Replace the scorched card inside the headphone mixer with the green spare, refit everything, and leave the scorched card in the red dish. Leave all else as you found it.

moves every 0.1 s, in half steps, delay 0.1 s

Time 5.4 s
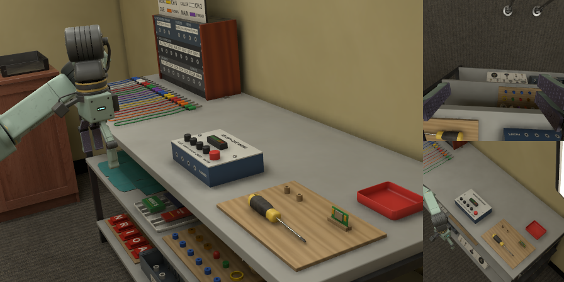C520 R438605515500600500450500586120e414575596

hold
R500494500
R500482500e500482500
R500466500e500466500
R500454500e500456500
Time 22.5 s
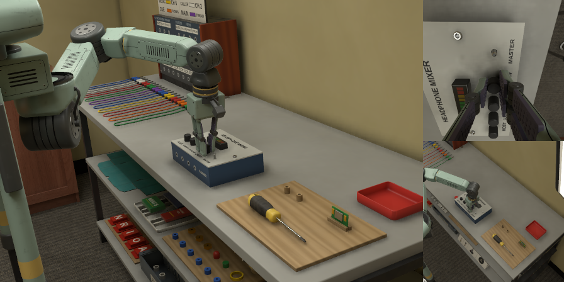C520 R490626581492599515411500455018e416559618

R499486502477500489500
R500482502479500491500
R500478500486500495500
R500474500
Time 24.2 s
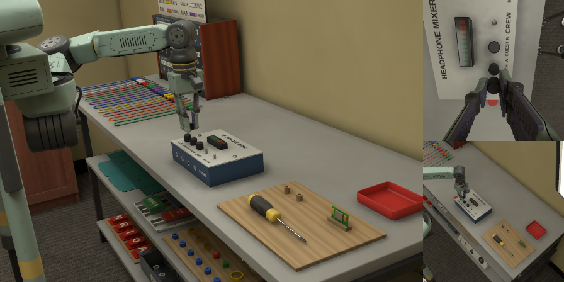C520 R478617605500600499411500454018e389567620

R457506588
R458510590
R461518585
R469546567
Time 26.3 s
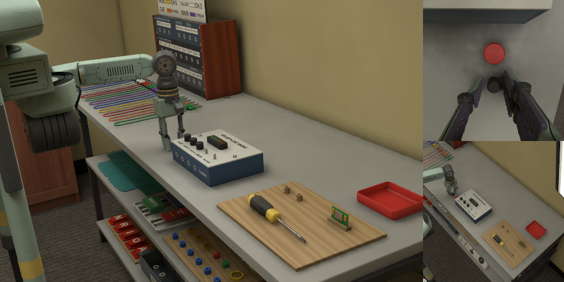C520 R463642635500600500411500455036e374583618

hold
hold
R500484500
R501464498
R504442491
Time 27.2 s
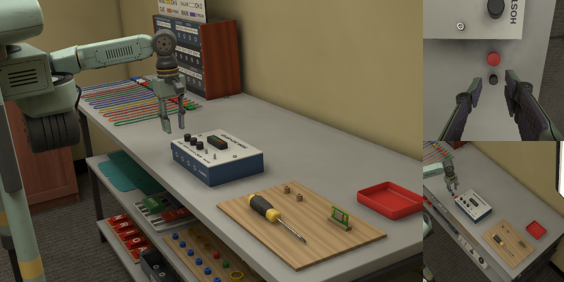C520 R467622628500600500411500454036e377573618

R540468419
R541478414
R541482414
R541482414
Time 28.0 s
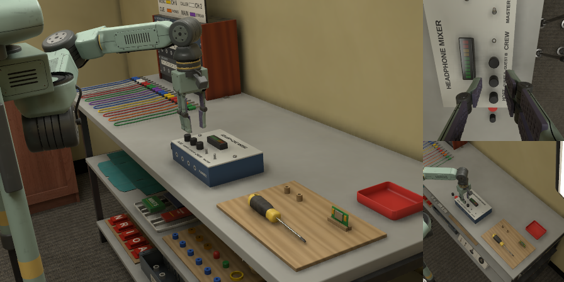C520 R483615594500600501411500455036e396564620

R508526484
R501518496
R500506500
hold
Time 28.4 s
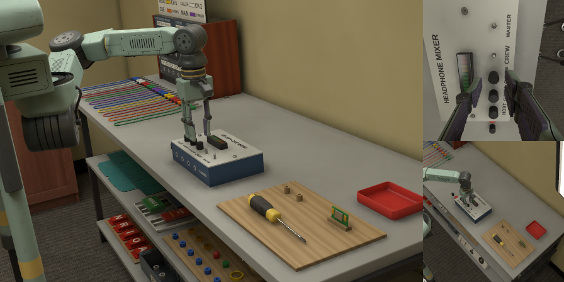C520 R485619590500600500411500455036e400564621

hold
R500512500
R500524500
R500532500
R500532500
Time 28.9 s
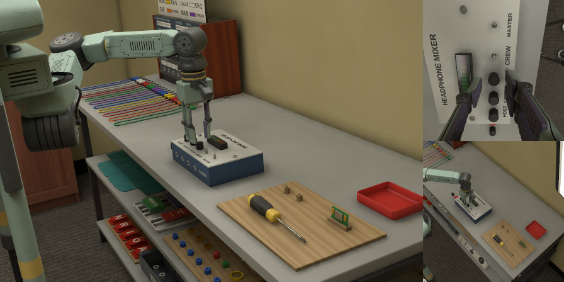C520 R485622590500600500411500455036e400566621

R500524500
R500514500
hold
R500502500
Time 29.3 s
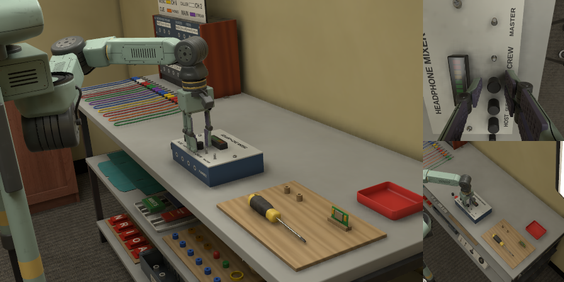C520 R485627590500600500411500455036e400568622

R500500500500500500474
hold
hold
hold
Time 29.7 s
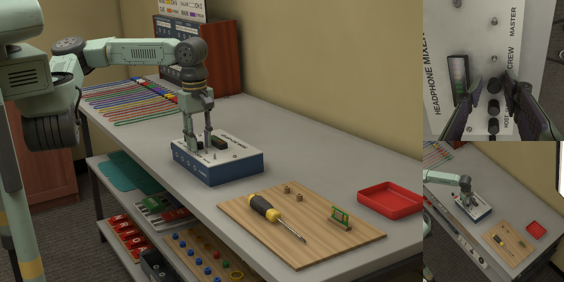C520 R485627590500600500411500454029e400568622

hold
hold
hold
hold
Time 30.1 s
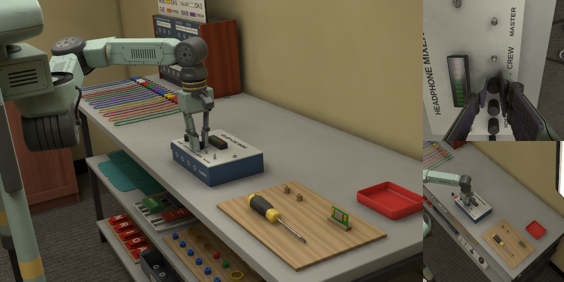C520 R485627590500600500411500454018e400568622

hold
hold
R500498500510500506500
R500498500519500510500
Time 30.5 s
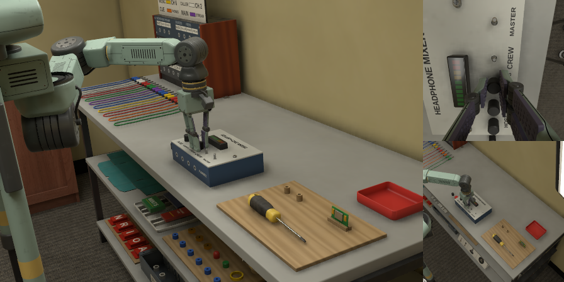C520 R485627590499600502411500454018e401567621

R501496498524500513500
R501494498519500512500
R500492500505500503500
R499490502486500493500
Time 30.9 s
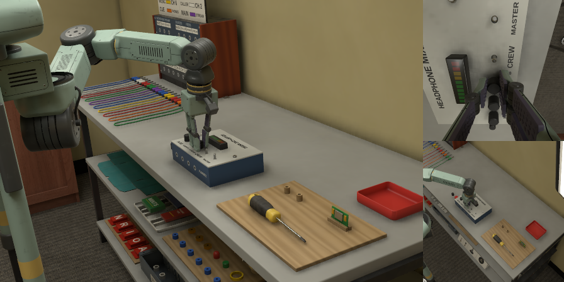C520 R486626590492599515411500455018e408561620

R499486502477500489500
R499484502479500489500
R500478500488500493500
R500474500
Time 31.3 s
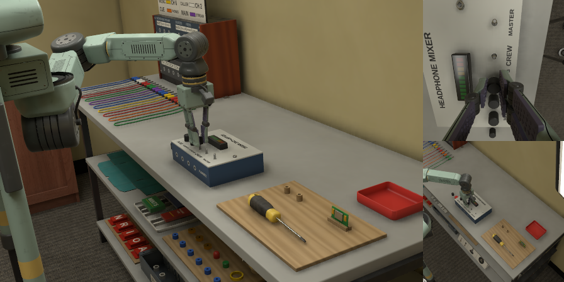C520 R485622590500600500411500455018e400566621

R500480500
hold
R500500500
hold
R500498500
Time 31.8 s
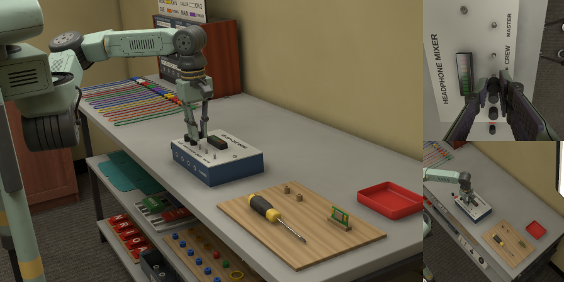C520 R485619591500600500411500454018e400565621

R499482502
R496468509
R484466535
R470474563
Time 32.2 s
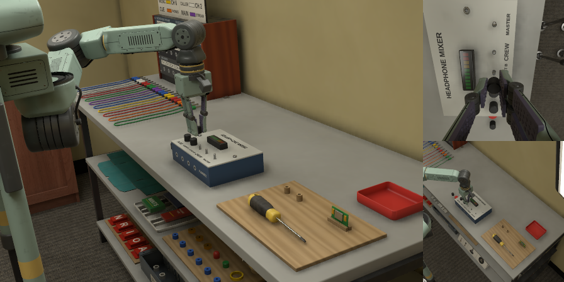C520 R484614594500600500411500455018e398563620

R460490581
R456506591
R455514595
R455516595
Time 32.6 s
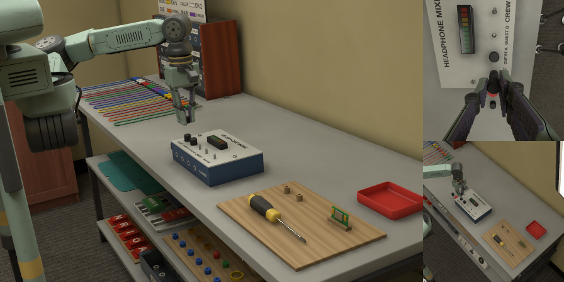C520 R474614613500600500411500454018e385568619

R456514591
R456514593
R456516591
R457526588
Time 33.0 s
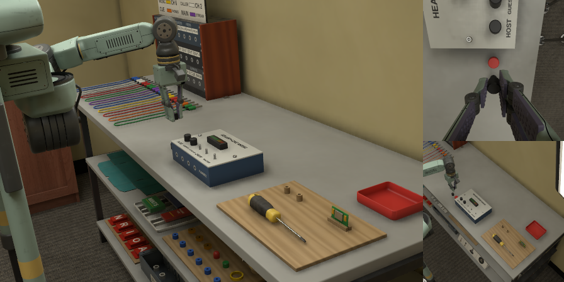C520 R464617633500600499411500454018e377572617

R466548572
R477572549
R488584528
R497576507
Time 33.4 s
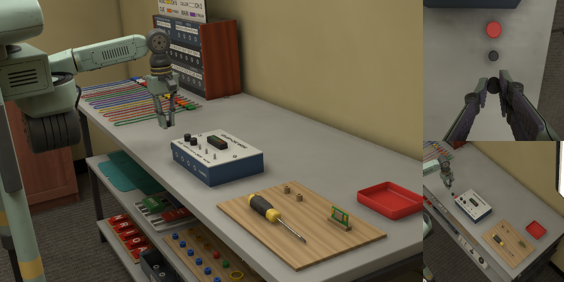C520 R459629644500600499411500454018e373578617

R500558498
R500536498
R500522500
R500516500
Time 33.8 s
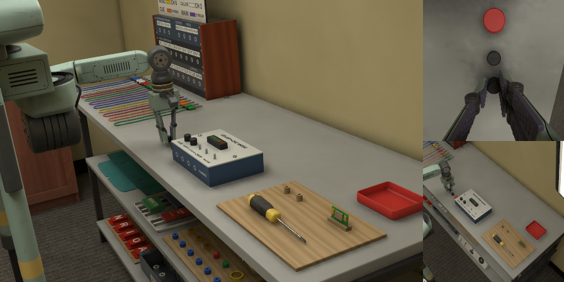C520 R458640644500600500411500454018e372584617

R500508500
hold
R500500500
hold
R500500500500500500518
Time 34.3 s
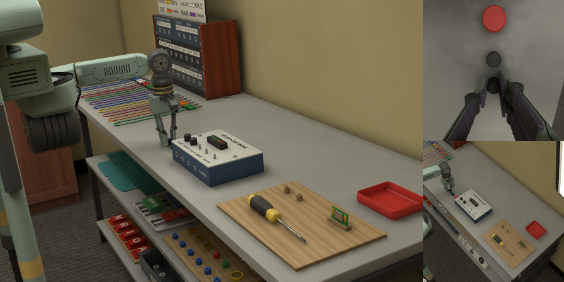C520 R458642644500600500411500454018e372585617

hold
hold
hold
hold
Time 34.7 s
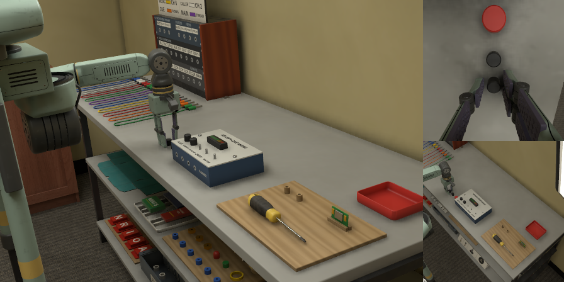C520 R458642644500600500411500454036e372585617

hold
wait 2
R502482500
R503460495
R511440479
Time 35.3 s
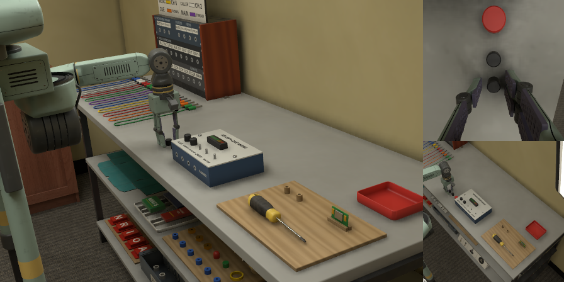C520 R459639644500600500411500454036e372583617

R519430459
R532436435
R540452419
R545462411
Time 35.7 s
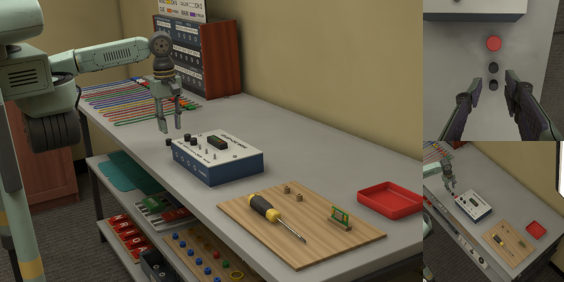C520 R463627636500600500411500454036e375577618

R542466410
R544466407
R544468409
R543476412
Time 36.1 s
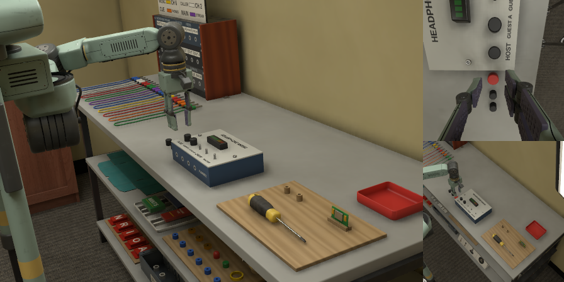C520 R474618613500600501411500454036e386569619

R537488421
R525508449
R513524478
R503522495
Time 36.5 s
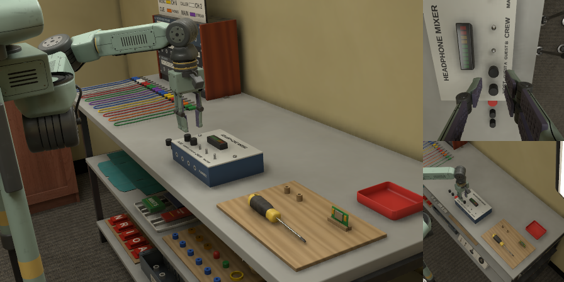C520 R480617600500600501411500454036e393567620

hold
hold
hold
R500512502
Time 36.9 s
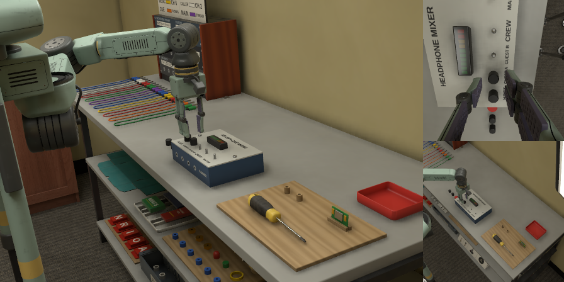C520 R481619599500600500411500454036e393567621

R500524500
R500532500
R500530500
R500524500
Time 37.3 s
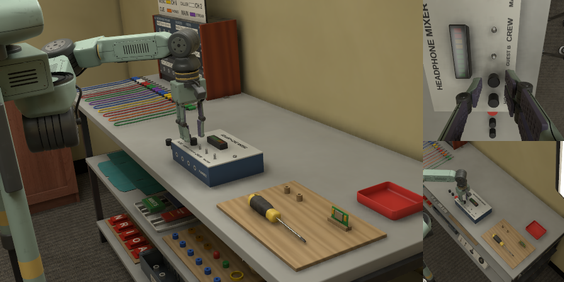C520 R481624599500600500411500454036e393570621

R500514500500502500500
hold
R500502500
R500500500500500500474
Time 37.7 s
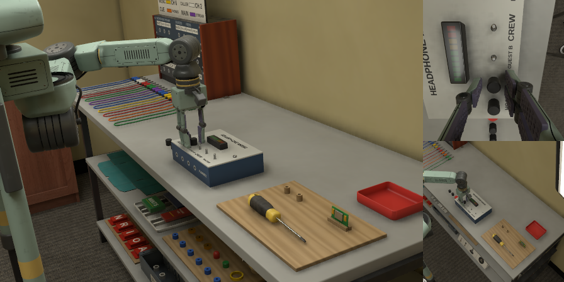C520 R481627600500600500411500455036e393571621

hold
hold
hold
hold
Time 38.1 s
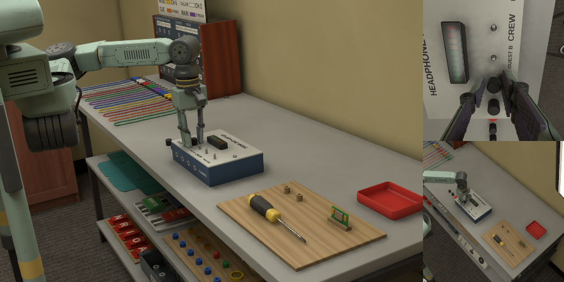C520 R481627600500600500411500455024e393571621

hold
hold
hold
hold
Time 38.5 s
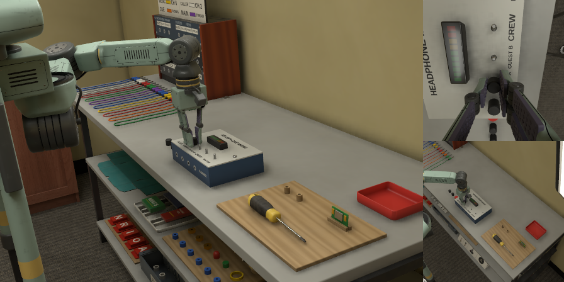C520 R481627600500600500411500455018e393571621

hold
R501500498509500504500
R501498498519500510500
R501496498524500513500
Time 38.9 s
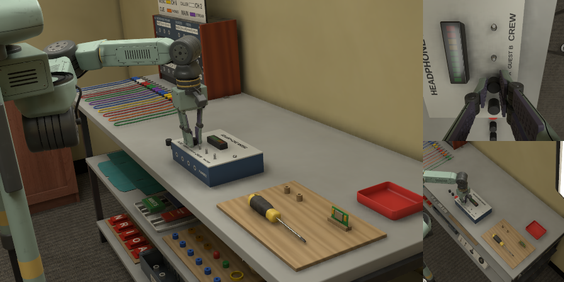C520 R481627599497600507410500455018e396568621

R501494498519498510500
R500490498502498501500
R500492500486500493500
R499486502479500489500
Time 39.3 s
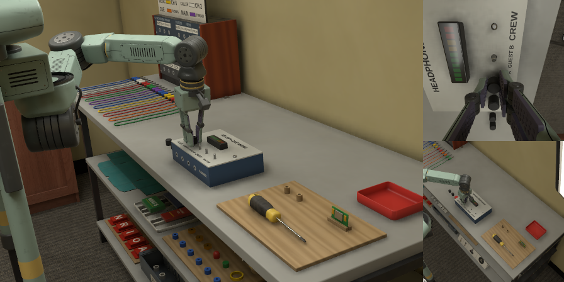C520 R481625599495599509411500455018e398566621

R499482502479500491500
R500476500488500495500
R500474500
R500482500500500500500
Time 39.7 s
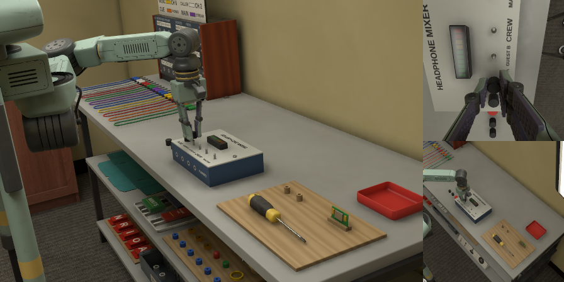C520 R481621599500600500411500455018e393569621

hold
hold
hold
R497486507
R490476519
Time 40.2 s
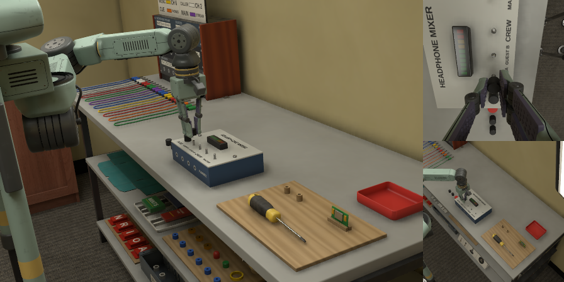C520 R481619599500600500411500455018e393567621

R478482544
R465496570
R461504585
R458506590
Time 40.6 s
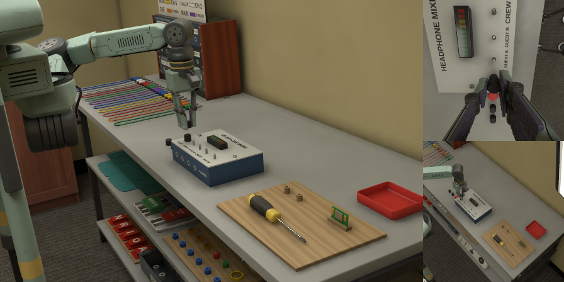C520 R476616608500600500411500455018e387568620

R456506591
R456506591
R454506593
R456506591e473496490
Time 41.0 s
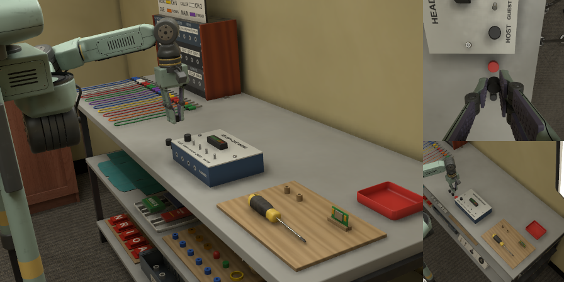C520 R465618631500600499411500455018e376573617

R457508588e476482487
R459518586e484492492
R469546567
R480572544
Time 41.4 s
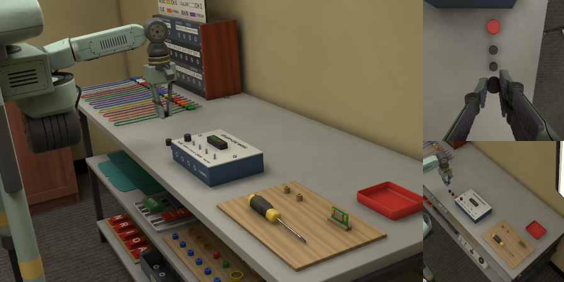C520 R457620648500600499411500455018e373571616

R491580521
R497570505
R500552498
R501534498
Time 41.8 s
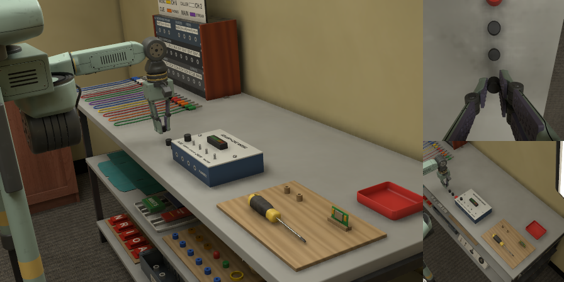C520 R454637653500600500411500455018e371580617

R500520500
R500516500
hold
hold
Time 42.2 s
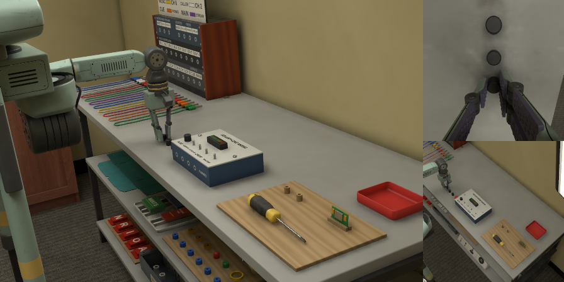C520 R454641653500600500411500455018e371582617

R500500500
hold
R500500500500500500518
hold
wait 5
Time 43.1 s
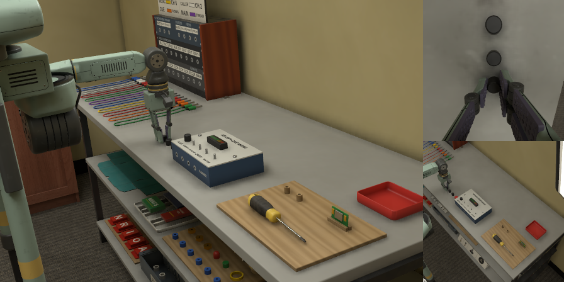C520 R454642653500600500411500455024e371582617

hold
hold
hold
R502484500
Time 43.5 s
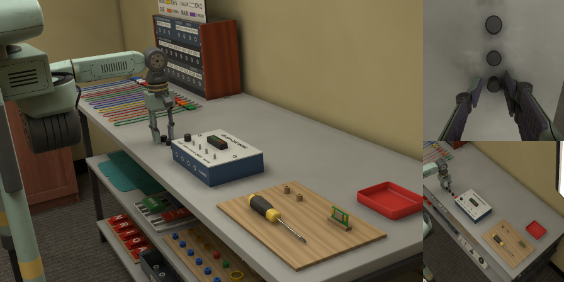C520 R454642653500600500411500455036e371582617

R503466495
R510444481
R518434463
R529446440
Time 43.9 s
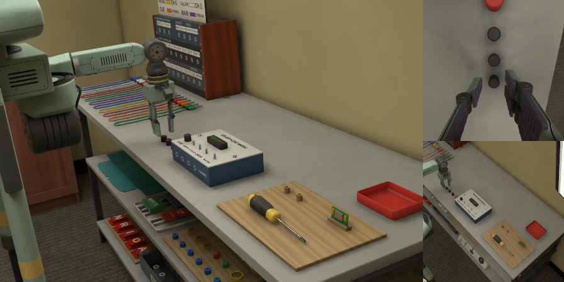C520 R455633651500600500411500455036e372578616

R537462421
R541474414
R543478414
R544480409
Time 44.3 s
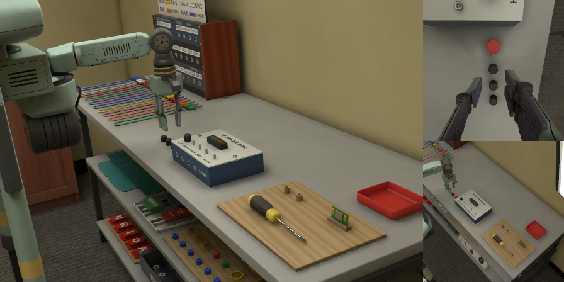C520 R465624631500600501411500455036e376571617

R543482412
R540482419
R537482423
R529486442
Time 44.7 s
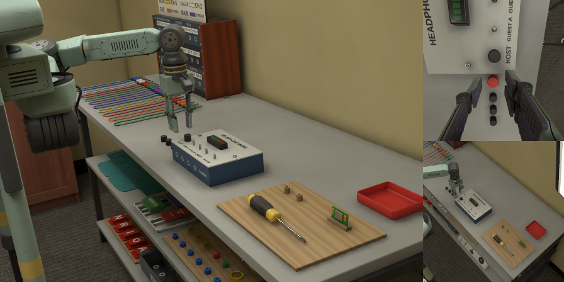C520 R474620614500600501411500455036e384567618

R519490460
R508496482
hold
hold
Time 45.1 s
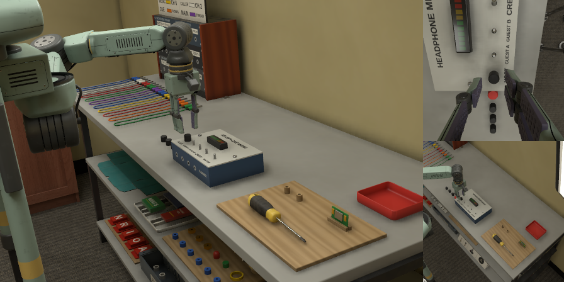C520 R476619608500600500411500455036e387565619

hold
hold
R500512500
R500526500
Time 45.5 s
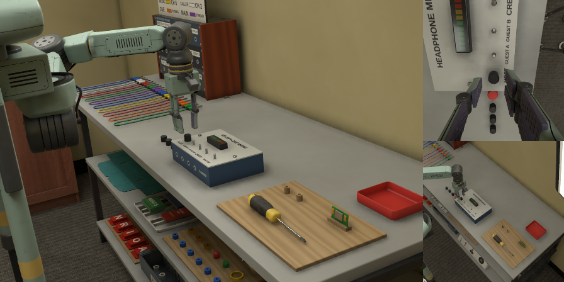C520 R476619608500600500411500455036e387565619

R500532500
R500530500
R500522500
R500516500
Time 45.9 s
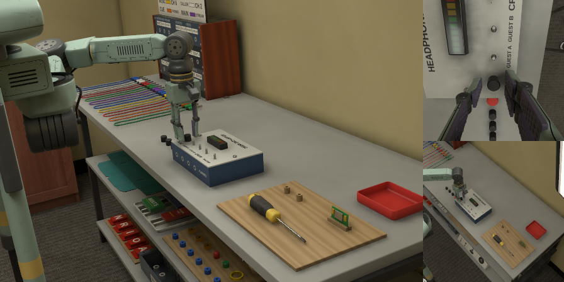C520 R476626608500600500411500455036e387568619

hold
R500502500
R500500500500500500474
hold
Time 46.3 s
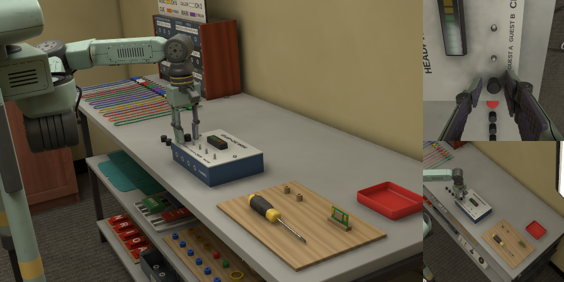C520 R476627608500600500411500455036e387569620

R500500500
hold
hold
hold
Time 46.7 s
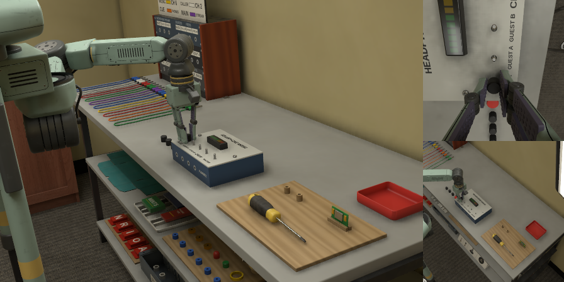C520 R476627608500600500411500455018e387569620

hold
hold
hold
hold
R500498500510500506500
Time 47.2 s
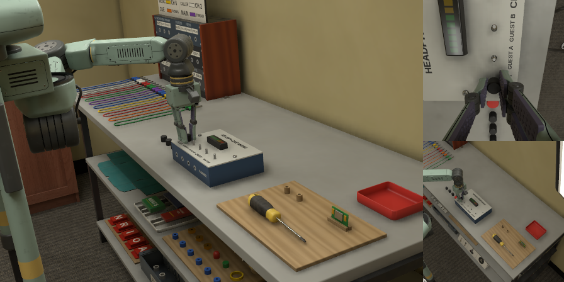C520 R476627608500600500411500455018e386569620

R501498498519500510500
R501496498524500513500
R501494498519500512500
R500494500502500501500
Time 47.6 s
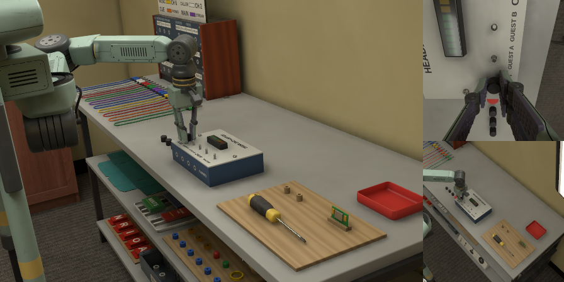C520 R476626608494599511411500455018e391564619

R499490502486500491500
R499486502479500489500
R499482502479500491500
R500476502486500495500
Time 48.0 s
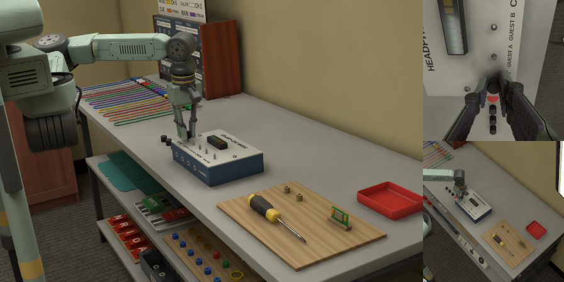C520 R476624608498600504411500455018e387567619

R500474500
R500482500
hold
hold
